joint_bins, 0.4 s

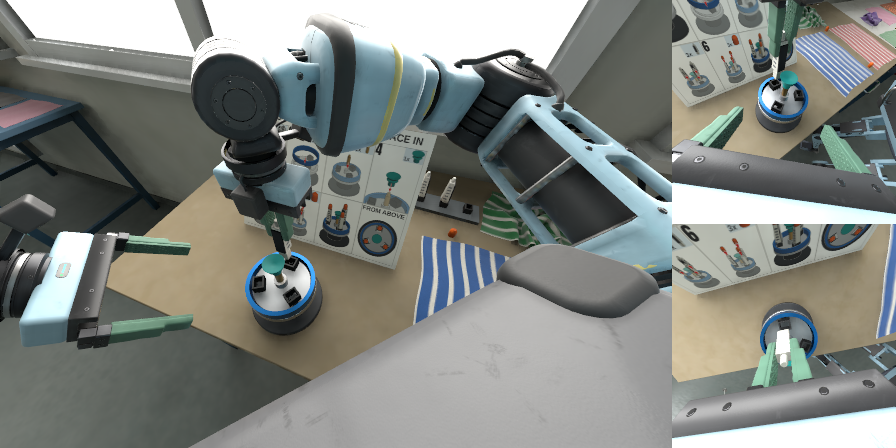R joints 126 21 -82 106 99 -98 131, 438 -45 995, 0 0 -100, -71 -71 0, 17. L joints 119 62 -90 126 120 -46 -39, 411 106 989, -1 -78 -62, -100 2 0, 108. Torso joints 383. Base. Head -25 50. Camera 193 -32 1281, 58 -27 -77, -42 -91 0

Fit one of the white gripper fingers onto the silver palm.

126 129 126 130 123 130 129 26 128 128 128 128 128 128 128 251 128 128 128 128 128 128
